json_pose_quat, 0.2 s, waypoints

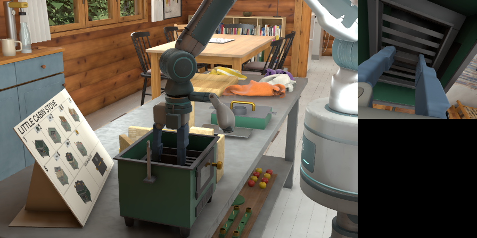R 539 219 155, -1 -1 -100, -96 29 1, 49. Base. Camera 479 1291 590, 5 -96 -29, -100 -5 0
{"arm": {"position": [0.539, 0.219, 0.155], "rotation": [0.007, 0.596, -0.803, 0.001], "gripper": 0.049}, "base": [0.000, 0.000, 0.000]}

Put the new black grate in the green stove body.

{"arm": {"position": [0.539, 0.219, 0.123], "rotation": [0.001, 0.596, -0.803, 0.005], "gripper": 0.040}}
